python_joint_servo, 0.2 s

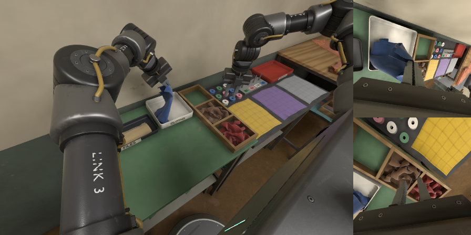R joints 123 52 -131 113 -70 13 11, 467 -401 147, 0 0 -100, -71 -71 0, 26. L joints 102 -12 -112 47 -42 35 -17, 645 -161 192, 6 -55 -83, -11 -83 55, 3. Torso joints 754. Base. Camera 161 175 615, 52 -43 -74, -60 -80 5
right.servo_j([2.155, 0.915, -2.282, 1.976, -1.223, 0.223, 0.189])
right.gripper.move(0.026)
left.servo_j([1.780, -0.209, -1.958, 0.817, -0.734, 0.609, -0.294])
left.gripper.move(0.003)
torso.move(0.754)
base.move(0.000, 0.000, 0.000)

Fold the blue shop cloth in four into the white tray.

left.servo_j([1.745, -0.231, -1.958, 0.781, -0.707, 0.603, -0.298])
left.gripper.move(0.005)
